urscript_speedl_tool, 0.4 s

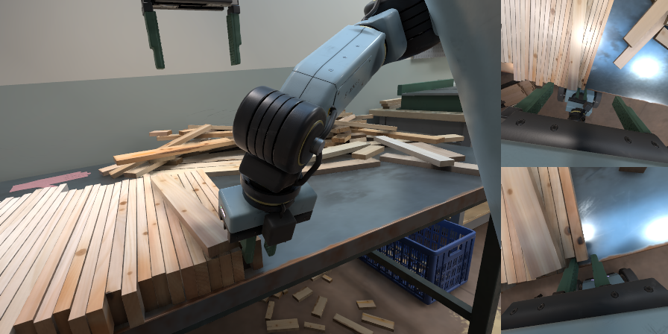R -7 232 346, -15 91 39, 93 -1 37, 25. L -76 -47 452, 0 100 0, 90 0 43, 110. Camera 271, -2 29 96, 100 9 0

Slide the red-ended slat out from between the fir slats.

speedl(in_tool([0.000, 0.000, 0.001, 0.00, 0.00, 0.00]), a=5) # right
rq_move(255) # right
speedl(in_tool([0.000, 0.000, 0.000, 0.00, 0.00, 0.00]), a=5) # left
rq_move(0) # left
